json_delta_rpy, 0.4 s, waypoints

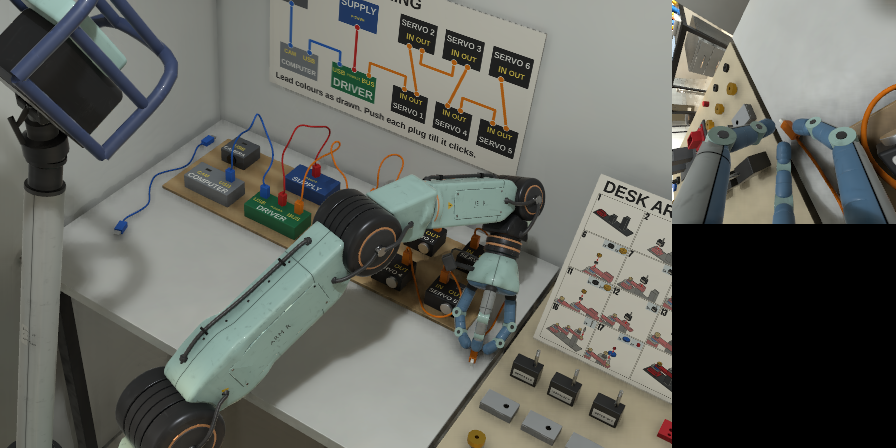R 436 -260 29, -69 -19 -70, 67 20 -71, 24, tips 0 -20 146, 17 10 147, -17 10 146. Base. Camera -607 -607 1152, 66 40 -64, 56 -83 5

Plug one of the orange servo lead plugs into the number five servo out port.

{"arm": {"position": {"x": -2.4, "y": -0.6, "z": -11.8}, "rotation": {"roll": 0.3, "pitch": -0.8, "yaw": 0.1}, "thumb": {"thumb_x": 0.0, "thumb_y": -0.1, "thumb_z": 0.0}, "index": {"index_x": 0.3, "index_y": 0.2, "index_z": 0.1}, "middle": {"middle_x": -1.0, "middle_y": 1.3, "middle_z": 0.7}}, "base": {"forward": -0.2, "left": 0.3, "turn_left": 0.0}}
